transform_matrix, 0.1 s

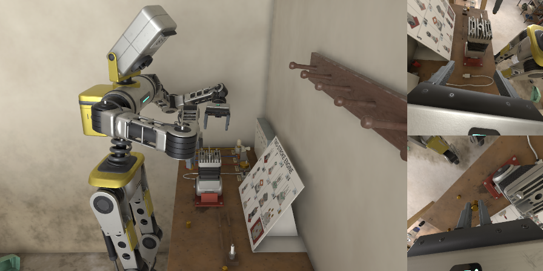R 295 -50 218, 0 0 -100, 32 95 0, 16. L 353 281 250, -1 -77 -64, -100 1 0, 90. Base. Camera 522 -1214 830, -14 91 -38, 99 15 1
right matrix: -0.948 0.317 0.000 0.295 0.317 0.948 -0.002 -0.050 0.000 -0.002 -1.000 0.218; gripper: 0.016
left matrix: 0.000 -1.000 -0.007 0.353 -0.639 0.005 -0.769 0.281 0.769 0.005 -0.639 0.250; gripper: 0.090
base: 0.000 0.000 0.000

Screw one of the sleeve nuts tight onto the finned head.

right matrix: -1.000 0.007 -0.001 0.304 0.007 1.000 -0.004 -0.039 0.001 -0.004 -1.000 0.259; gripper: 0.000
